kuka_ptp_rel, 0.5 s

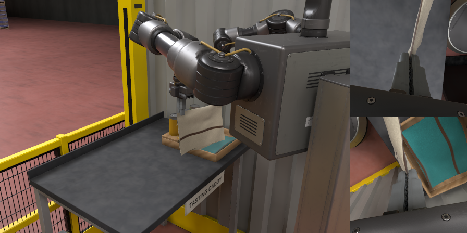R joints 102 2 -118 65 -70 22 -128, 616 -92 1067, 0 0 -100, 98 20 0, 2. L joints 103 10 -114 82 -70 16 84, 575 110 1068, 0 0 -100, -98 -20 -1, 2. Torso joints 859. Base. Camera -567 651 1537, 85 -38 -36, -41 -91 0

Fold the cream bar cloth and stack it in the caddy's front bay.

R: PTP_REL {A1 0.11, A2 0.03, A3 0.24, A4 0.48, A5 -0.06, A6 -0.25, A7 0.41}
R: GRIP(0.0)
L: PTP_REL {A1 0.13, A2 0.52, A3 0.23, A4 0.73, A5 -0.05, A6 -0.11, A7 0.29}
L: GRIP(1.8)
SET_base({forward 0.9, left 0.0, turn_left 0.01})
